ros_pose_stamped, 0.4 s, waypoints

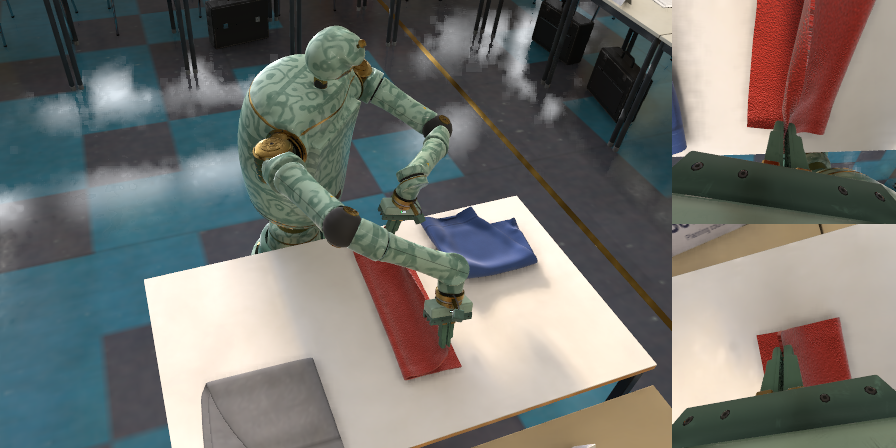R 635 -366 878, 17 -30 -94, -74 -67 8, 3. L 363 -66 872, -16 -14 -98, -74 -64 21, 4. Base. Camera 727 -1301 2150, -29 65 -70, 90 44 4
right_pose: {position: {x: 0.6352, y: -0.3664, z: 0.8782}, orientation: {x: 0.901, y: -0.395, z: 0.142, w: 0.106}}
right_gripper: {position: 0.0026}
left_pose: {position: {x: 0.3625, y: -0.0660, z: 0.8721}, orientation: {x: 0.905, y: -0.412, z: -0.044, w: 0.098}}
left_gripper: {position: 0.0041}
base: {forward: 0.0000, left: 0.0000, turn_left: 0.000}

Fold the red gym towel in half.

right_pose: {position: {x: 0.6479, y: -0.3545, z: 0.8641}, orientation: {x: 0.901, y: -0.386, z: 0.129, w: 0.151}}
right_gripper: {position: 0.0000}
left_pose: {position: {x: 0.3687, y: -0.0604, z: 0.8600}, orientation: {x: 0.892, y: -0.408, z: -0.072, w: 0.179}}
left_gripper: {position: 0.0000}
base: {forward: 0.0001, left: 0.0001, turn_left: 0.000}
